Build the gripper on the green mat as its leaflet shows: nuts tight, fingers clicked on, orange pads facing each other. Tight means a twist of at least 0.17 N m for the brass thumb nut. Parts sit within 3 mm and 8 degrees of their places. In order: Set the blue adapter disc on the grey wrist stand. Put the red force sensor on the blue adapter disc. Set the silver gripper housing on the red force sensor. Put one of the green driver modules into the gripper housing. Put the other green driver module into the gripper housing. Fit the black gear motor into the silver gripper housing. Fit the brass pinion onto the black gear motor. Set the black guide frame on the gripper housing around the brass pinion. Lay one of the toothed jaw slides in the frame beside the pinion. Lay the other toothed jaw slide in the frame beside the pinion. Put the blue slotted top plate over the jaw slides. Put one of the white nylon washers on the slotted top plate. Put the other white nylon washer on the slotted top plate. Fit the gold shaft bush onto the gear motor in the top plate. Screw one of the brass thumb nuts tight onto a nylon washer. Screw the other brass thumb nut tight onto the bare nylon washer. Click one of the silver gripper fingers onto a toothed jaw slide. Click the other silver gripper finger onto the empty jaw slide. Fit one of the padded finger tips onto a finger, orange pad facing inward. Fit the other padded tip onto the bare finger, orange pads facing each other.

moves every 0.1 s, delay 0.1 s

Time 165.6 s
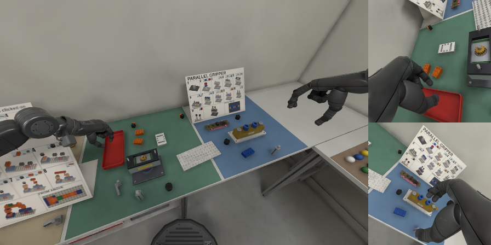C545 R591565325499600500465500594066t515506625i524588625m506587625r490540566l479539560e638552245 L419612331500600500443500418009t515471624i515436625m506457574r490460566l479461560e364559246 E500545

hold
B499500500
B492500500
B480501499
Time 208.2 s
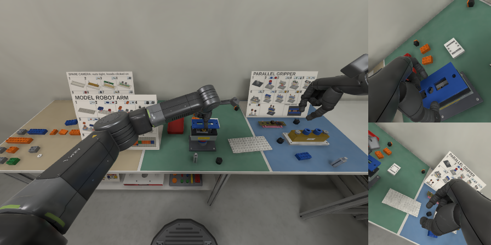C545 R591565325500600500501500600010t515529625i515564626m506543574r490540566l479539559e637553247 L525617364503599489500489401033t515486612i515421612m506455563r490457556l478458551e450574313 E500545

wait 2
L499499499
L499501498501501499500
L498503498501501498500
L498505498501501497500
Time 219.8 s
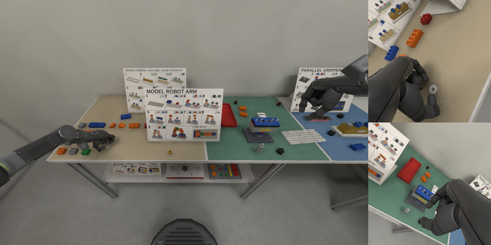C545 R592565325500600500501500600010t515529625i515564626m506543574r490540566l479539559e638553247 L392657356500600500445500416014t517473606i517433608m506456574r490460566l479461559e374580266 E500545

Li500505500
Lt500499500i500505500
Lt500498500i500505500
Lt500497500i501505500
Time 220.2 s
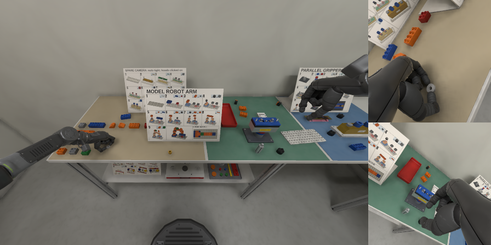C545 R592565325500600500501500600010t515529625i515564626m506543574r490540566l479539559e638553247 L392658356500600500445500416007t518470606i518439608m506456574r490460566l479461559e374581266 E500545

Lt500501500i500501500
Lt500498498i500502498m500500499r500500499l500500499
Lt500497498i500503498m500500497r500500497l500500497
Lt501495498i501504498
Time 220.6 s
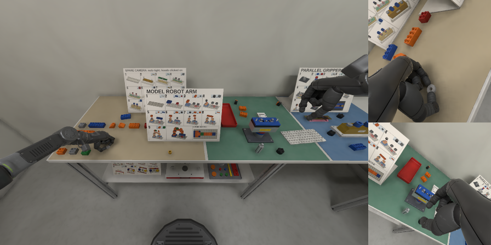C545 R592565325500600500501500600010t515529625i515564626m506543574r490540566l479539559e637553247 L391658356500600500445500416006t518470606i518441608m506456574r490460566l479461559e374580266 E500545

L500496500t500496499m500500497r500500497l501500497
L501490500m500500497r500500497l501499497
L505482499m500500497
L512477498m500500497r500500497l500499498
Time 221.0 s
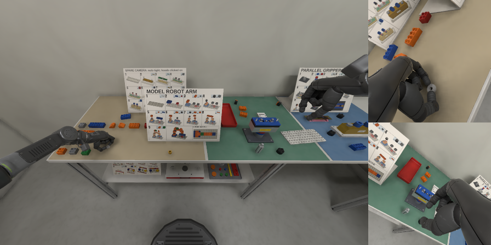C545 R592565325500600500501500600010t515529625i515564626m506543574r490540566l479539559e638553247 L392657356500600500445500416005t518469607i518440608m506456570r490460562l479461555e374580266 E500545

L524477497
L537481496m500500497r500499498l500499499
L548485495
L555485494e501494507
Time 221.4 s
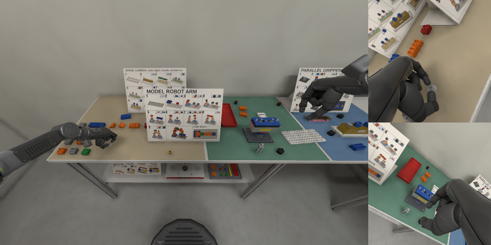C545 R592565325500600500501500600010t515529625i515564626m506543574r490540566l479539559e638553247 L400649355500600500445500416005t518469607i518440608m507456566r491460559l479460553e372576265 E500545

L558485494m500499499r499499499l500499499e503495510
L559484494500499500500
L559485494
L559485494
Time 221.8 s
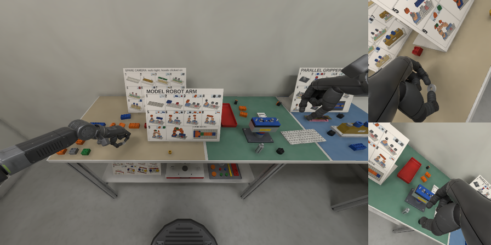C545 R592565325500600500501500600010t515529625i515564626m506543574r490540566l479539559e637553247 L422643353500600500446500416005t518469607i518440608m507455564r490458558l479459552e373574268 E500545

L558485494500499499500
L558484494
L558485494
L558485494
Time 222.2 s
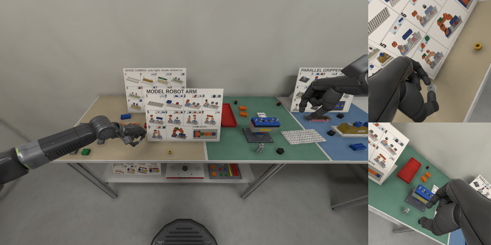C545 R592565325500600500501500600010t515529625i515564626m506543574r490540566l479539559e637553247 L445638351500600500447500415006t518468607i518440608m507455564r490458558l478458552e378578275 E500545

L559485493500499500500e527508531
L558484493
L558484493
L558485494
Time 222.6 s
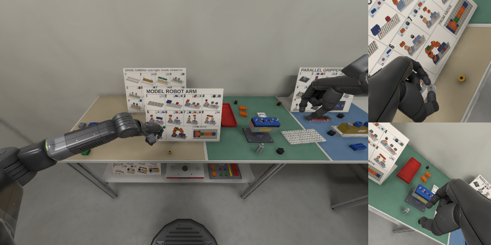C545 R592565325500600500501500600010t515529625i515564626m506543574r490540566l479539559e637553247 L468632349500600500447500415006t518468607i518440608m507455564r490458558l478458552e388581287 E500545

L558485494500499500500
L558485493e545503530
L557485493e547500528
L556485493e549498525
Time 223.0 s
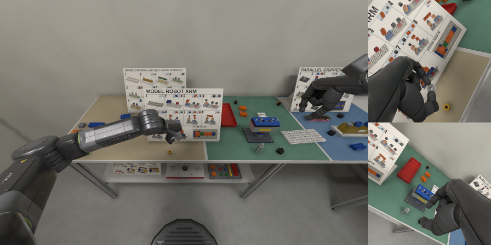C545 R592564325500600500501500600010t515529625i515564626m506543574r490540566l479539559e637553247 L491626346500600500448500414006t518468607i518440608m507455564r490458558l478458552e404584299 E500545

L557484493e553498522
L558484493500499500500e555497519
L557485493e556494516
L557485493e557492513
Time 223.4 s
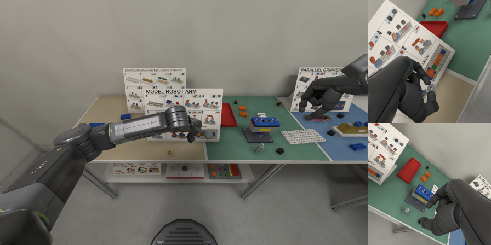C545 R591565325500600500501500600010t515529625i515564626m506543574r490540566l479539559e637553247 L514621344500600500449500414006t518468607i518440608m507455564r490458558l478458552e424583308 E500545

L555485493e555490509
L551486493501499499500
L545487494e545486503
L537489495e537476504
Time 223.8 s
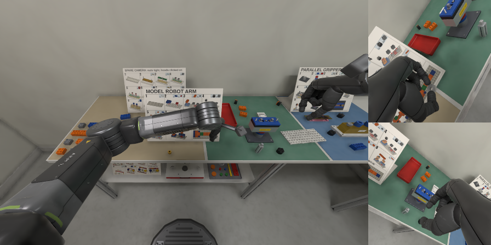C545 R591565325500600500501500600010t515529625i515564626m506543574r490540566l479539559e636553248 L536615342500600500449500414006t518468607i518440608m507455564r490458558l478458552e445579312 E500545

L525491497e525477503
L512495498e513485502
Le505497500
hold
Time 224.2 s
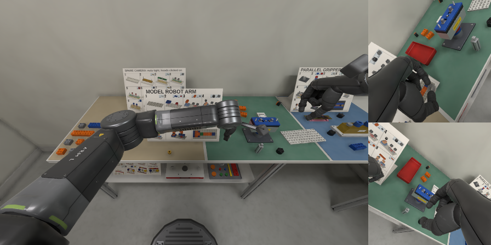C545 R591565325500600500501500600010t515529625i515564626m506543574r490540566l479539559e636553248 L547612341500600500450500413006t518468607i518440608m507455564r490458558l478458552e455572313 E500545

hold
hold
hold
hold
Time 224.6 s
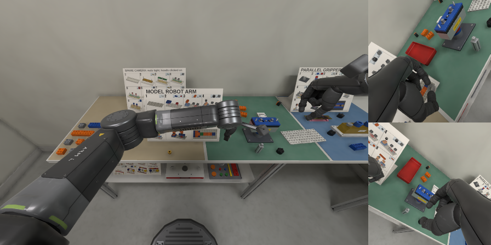C545 R591565325500600500501500600010t515529625i515564626m506543574r490540566l479539559e637553248 L547612341500600500450500413006t518468607i518440608m507455564r490458558l478458552e455572313 E500545

L498498498
hold
hold
hold
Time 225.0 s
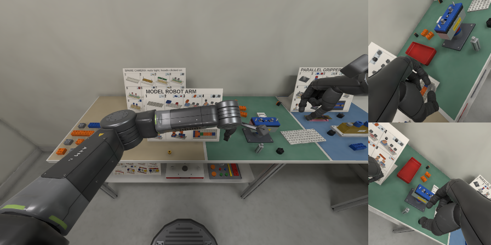C545 R591565325500600500501500600010t515529625i515564626m506543574r490540566l479539559e636553248 L547612341500600500450501413006t518468607i518440608m507455564r490458558l478458552e455572313 E500545

B501499500
B504494500
B511485500
B519475501
B526466501
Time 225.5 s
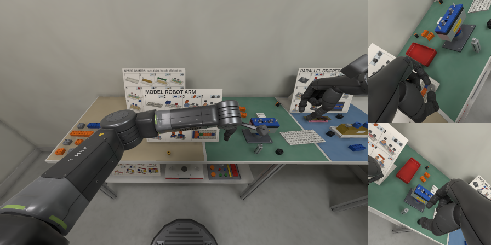C545 R592564325500600501501499600010t515529625i515564626m506543574r490540566l479539559e638553249 L548612341501600501450501413006t518468607i518440608m507455564r490458558l478458552e457572315 E500545

L503502504499500501500 B532457501
B536452500
B539449501
Lt500496497i501504499r500499499 B538450501
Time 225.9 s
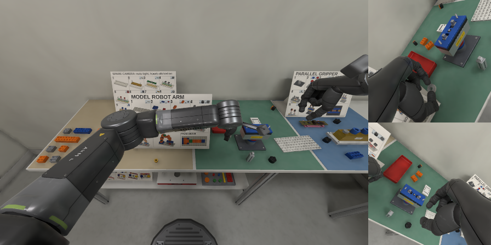C545 R592565325500600500501500600010t515529625i515564626m506543574r490540566l479539559e637553248 L548612341500600500450500413006t518468607i518440608m507455564r490458558l478458552e456572314 E500545

B536452501
B534455500
B529462500
B523470501
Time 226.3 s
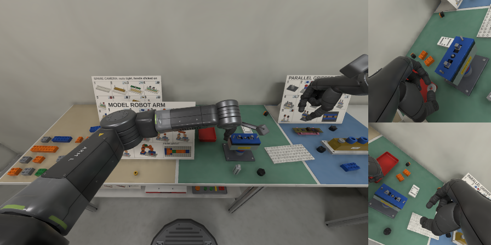C546 R591565325500600500501500600010t515529625i515564626m506543574r490540566l479539559e636553247 L547612340500600500450500413005t518468606i519439609m507455564r490458557l478458552e454572313 E500545

B515480501
B507491500
L496497497
hold
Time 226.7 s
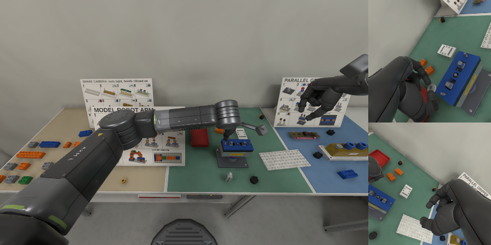C546 R590565324499600500501500600010t515529625i515564626m506543574r490540566l479539559e635552246 L546612340500600500450499413005t518468606i519439609m507455564r490458557l478458552e453572312 E500545

hold
hold
hold
hold
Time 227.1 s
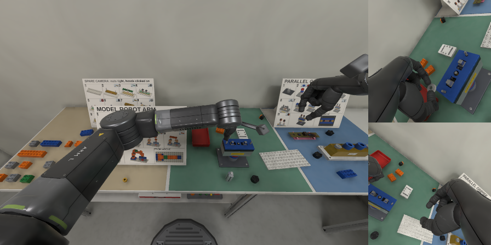C545 R591564325500600500501500600010t515529625i515564626m506543574r490540566l479539559e637553248 L547612341500600500450500413005t518468606i519439609m507455564r490458557l478458552e456572314 E500545

hold
hold
hold
Lt500498499i500505497
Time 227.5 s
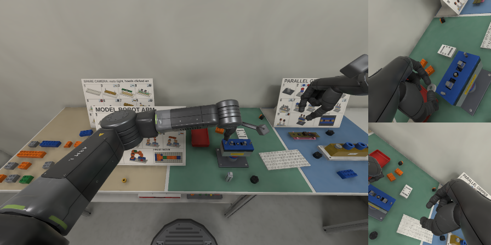C545 R591565325500600500501500600010t515529625i515564626m506543574r490540566l479539559e636553248 L547612341500600500450500413005t518468606i519439609m507455564r490458557l478458552e455572313 E500545

hold
L500503498
L501507497e502498500
L500512497e501494501
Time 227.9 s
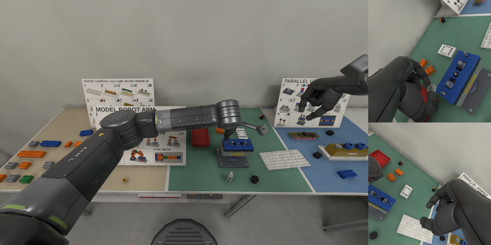C545 R591565325500600500501500600010t515529625i515564626m506543574r490540566l479539559e636553248 L547612341500600500450500413005t518468607i518440609m507455564r490458557l478458552e455572313 E500545

L499513499e500496501
L498511499e500501500
L499506499
hold
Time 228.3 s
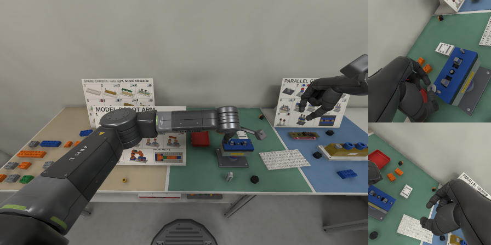C545 R591565325500600500501500600010t515529625i515564626m506543574r490540566l479539559e636553248 L548617340500600500450500414005t518468607i518440609m507455564r490458557l478458552e455571314 E500545

L499500499
hold
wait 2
L499499500
L499502500
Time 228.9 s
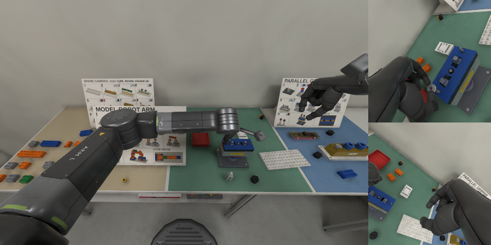C545 R591565325500600500501500600010t515529625i515564626m506543574r490540566l479539559e636553248 L548618340500600500450500413005t518468607i518440609m507455564r490458557l478458552e455572314 E500545

L498504500
L498505500
L498504500
L499505500
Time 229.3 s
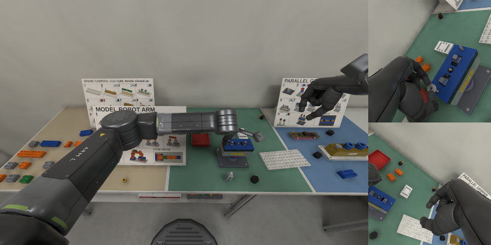C545 R591565325500600500501500600010t515529625i515564626m506543574r490540566l479539559e636553248 L547620341500600500450500413005t518468607i518440609m507455564r490458557l478458552e455572313 E500545

L499505499
L499505499
L499505499
L499505499
